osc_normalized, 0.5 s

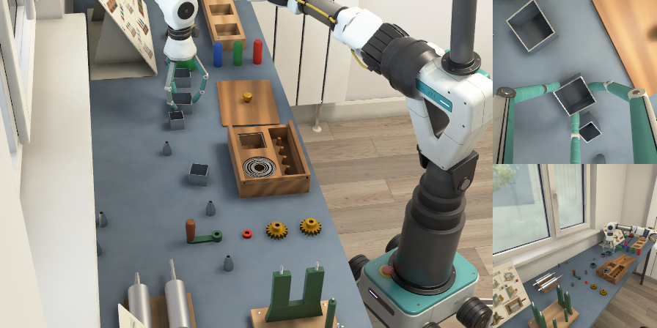R 479 -561 33, 0 0 -100, 1 100 0, 58, tips 0 -37 199, 28 16 199, -32 19 199. Base. Camera 1342 974 1287, -44 -62 -64, -83 56 3

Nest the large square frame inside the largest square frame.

[-0.016, 0.103, 0.248, 0.003, -0.010, 0.014, 0.53, 0.000, 0.029, -0.013, -0.037, -0.016, -0.013, 0.036, -0.023, -0.016, 0.000, 0.000, 0.000]
